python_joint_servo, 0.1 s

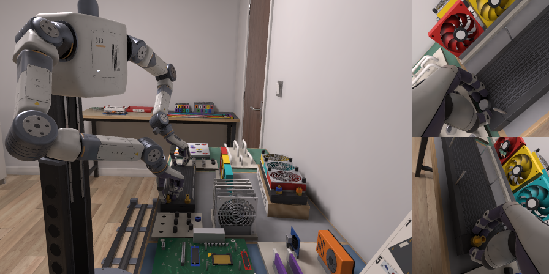R joints 34 35 -76 100 53 -42 -19, 394 -30 845, 1 -1 -100, 23 97 -1, 23, tips 14 28 125, 24 65 126, 6 66 126, -10 41 60, -22 41 54. L joints -17 74 -57 125 -26 -56 111, 248 335 846, 0 0 -100, -97 -24 0, 23, tips 15 -28 124, 24 -66 126, 6 -66 125, -10 -41 64, -22 -40 57. Torso joints 860. Base. Camera 888 -906 1299, -37 90 -22, 92 39 3
right.servo_j([0.585, 0.616, -1.320, 1.739, 0.925, -0.738, -0.329])
right.gripper.move(0.023)
right.move_thumb(0.014, 0.028, 0.125)
right.move_index(0.024, 0.065, 0.126)
right.move_middle(0.006, 0.066, 0.126)
right.move_ring(-0.010, 0.041, 0.060)
right.move_little(-0.022, 0.041, 0.054)
left.servo_j([-0.292, 1.292, -0.991, 2.174, -0.461, -0.985, 1.930])
left.gripper.move(0.023)
left.move_thumb(0.015, -0.028, 0.124)
left.move_index(0.024, -0.066, 0.126)
left.move_middle(0.006, -0.066, 0.125)
left.move_ring(-0.010, -0.041, 0.064)
left.move_little(-0.022, -0.040, 0.057)
torso.move(0.860)
base.move(0.000, 0.000, 0.000)

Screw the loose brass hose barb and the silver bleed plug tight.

right.servo_j([0.747, 0.568, -1.439, 1.600, 1.371, -0.820, -0.913])
right.move_index(0.024, 0.066, 0.125)
right.move_middle(0.006, 0.066, 0.125)
left.servo_j([-0.304, 1.185, -0.944, 2.189, -0.361, -1.223, 2.011])
left.move_thumb(0.015, -0.027, 0.125)
left.move_ring(-0.010, -0.041, 0.066)
left.move_little(-0.021, -0.039, 0.058)
